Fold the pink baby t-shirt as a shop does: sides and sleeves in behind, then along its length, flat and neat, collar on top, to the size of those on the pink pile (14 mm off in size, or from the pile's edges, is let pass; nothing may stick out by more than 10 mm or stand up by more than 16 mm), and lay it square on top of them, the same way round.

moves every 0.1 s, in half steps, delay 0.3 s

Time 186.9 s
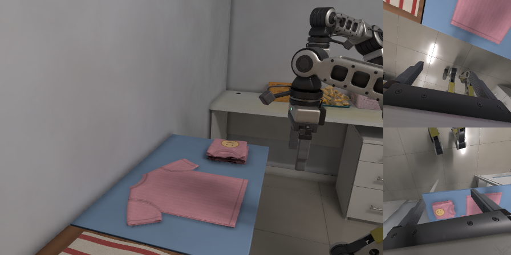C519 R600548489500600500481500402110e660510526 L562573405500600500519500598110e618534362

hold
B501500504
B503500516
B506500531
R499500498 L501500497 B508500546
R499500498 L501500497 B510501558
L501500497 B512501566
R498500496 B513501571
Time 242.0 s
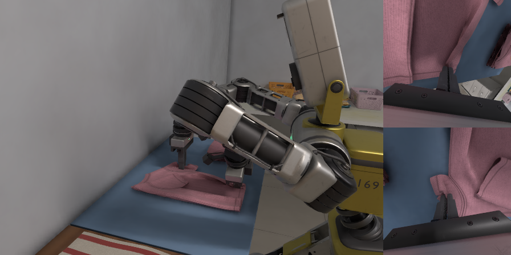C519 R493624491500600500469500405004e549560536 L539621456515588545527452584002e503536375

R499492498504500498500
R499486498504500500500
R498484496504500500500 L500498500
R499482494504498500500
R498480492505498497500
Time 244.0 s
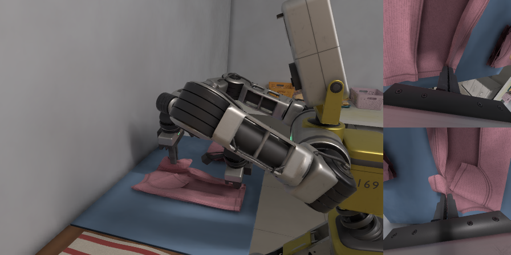C519 R486611475507597521470522407004e535552512 L538619453515588545527452584002e504536371

R492512479507500496500 L497502495
R493514481507500496500 L497502495
R493514486506500499500 L497502495
R495514489506500499500 L498502496
R496514493506500499500 L498504496
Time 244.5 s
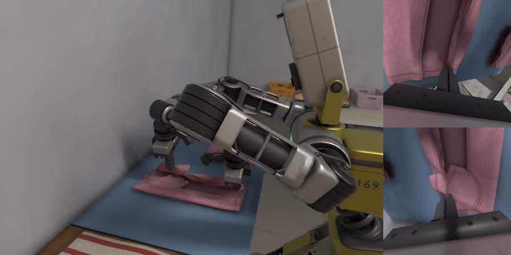C519 R484614469510596528471530409004e531554502 L537619451515588545527452584002e504536369

R499514494505500497500 L500504496
R498512496504500498500 L500504496
R498510496504500498500
R499508498504500500500 L499502498
R499508498
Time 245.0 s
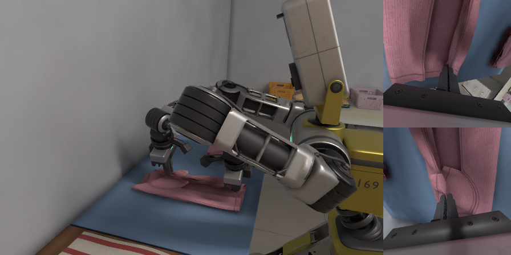C519 R483618467511594533471535411004e530557497 L537620450515588545527452584002e504537368

R500506500 L500502500
R500504500
R500502500502500499500
hold
hold
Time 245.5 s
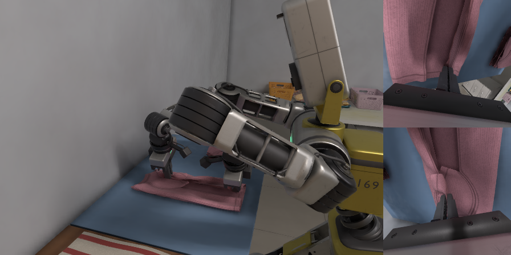C519 R483619466511593535471536411004e529558496 L537621450515588545527452584002e504537367

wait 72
R500498500498500501504 L499500498498500501506
R499498498496500502507 L499500498496500502508
R498496496496500500500 L499498498496500502500
R500496496494500501506 L501496497495500503504
R500496496495500503500 L500496496493500504500
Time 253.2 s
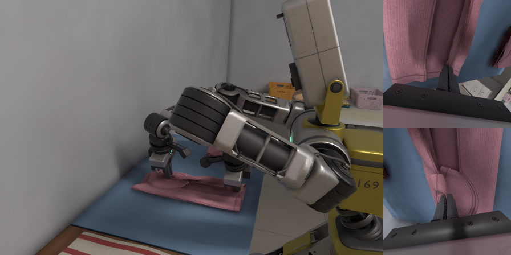C519 R483619466511593535471536411011e529558496 L537621450515588544527453584009e504537368

R498494496493500504506 L498498496491500504504
R497494495492500502500 L498498496490500503500
R497494495492500502505 L498496496490500503503
R499496494493498504500 L498496496493500504500e509486509
R500496496493500504500 L498498496495500503500e509488509
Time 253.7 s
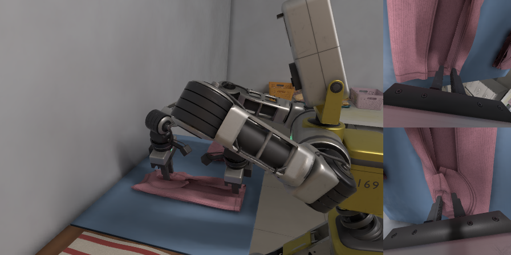C519 R483618465510595529471531409023e530557498 L537620449512591539528459587018e505534370

R499496498 L499498498494500501500
R497498499497500499500 L499498498
hold
hold
hold
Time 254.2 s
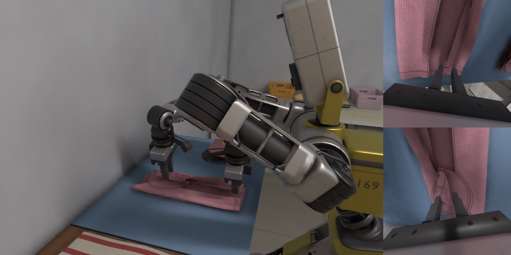C519 R482617464508597524470525408028e530557500 L536619448510594533529466589021e506532372

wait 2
R503498501498500501500
R504498500496500502504 L499498498500498500500
R508496503493500504500 L499496498498496501500
R511496504491500504506e509488527 L500494496497496499503
R512494505488500504500 L501492497497494499500
R513494505486500503500 L498490496499492498500
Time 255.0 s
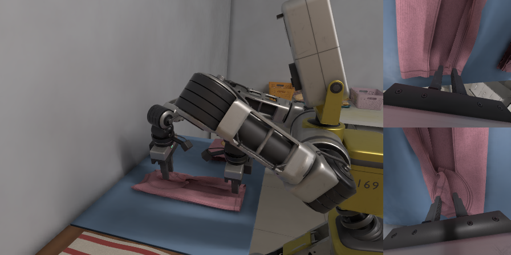C519 R483617464507597522470523407032e531556503 L536619448510594533528466590021e506532372

R515496504482500504500 L499488494496492497500
R516496505481500507505 L498488492496492497500
R516496505481500507500 L498488492496490497500
R513498505480500505503 L498488492496488497503
R511500504479500506500 L497488490494486496500
